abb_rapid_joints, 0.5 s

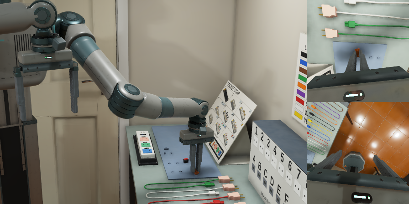R joints 100 16 -87 86 -81 97 -108, 625 -15 434, 0 0 -100, 0 -100 0, 128. L joints 63 3 106 91 -62 -77 67, 415 623 27, 0 0 -100, -20 -98 0, 12. Torso joints 821. Base. Camera 1716 -318 803, -83 47 -30, 49 87 1
T_ROB_R: MoveAbsJ [100.0,15.5,-86.6,86.5,-80.8,96.6,-108.2], vmax, fine, tool0;
T_ROB_R: g_MoveTo 128.0;
T_ROB_L: MoveAbsJ [63.0,3.5,106.0,90.7,-61.9,-77.5,67.4], vmax, fine, tool0;
T_ROB_L: g_MoveTo 11.7;
Set_torso [821.1];
Set_base [0.0,0.0,0.0];

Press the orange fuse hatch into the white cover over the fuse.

T_ROB_R: MoveAbsJ [100.0,15.5,-86.6,86.4,-80.8,96.6,-108.3], vmax, fine, tool0;
T_ROB_L: g_MoveTo 0.0;
